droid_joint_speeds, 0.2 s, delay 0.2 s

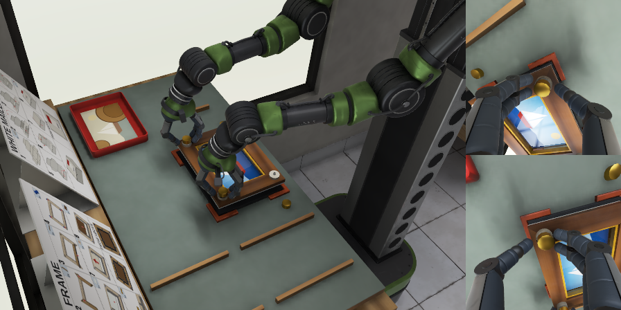R joints -5 19 70 -8 -58 -164, 621 -182 959, -14 2 -99, -98 14 14, 30, tips 0 -24 145, 12 23 147, -12 23 147. L joints -18 25 62 9 -55 164, 621 34 960, -12 7 -99, 84 -52 -14, 31, tips 0 25 146, 12 -23 147, -12 -24 147. Torso joints 835. Base. Camera 1028 716 1886, -38 -60 -71, -87 49 5

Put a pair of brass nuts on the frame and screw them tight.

[0.01, 0.00, 0.01, 0.04, 0.00, -0.07, 0.83, 0.000, 0.044, 0.005, 0.000, -0.042, 0.000, 0.000, -0.034, 0.000, 0.00, 0.00, -0.01, 0.00, 0.00, 0.00, 0.82, 0.000, -0.030, 0.000, 0.000, 0.027, 0.000, 0.000, 0.052, 0.000, 0.000, 0.000, 0.000, 0.00]
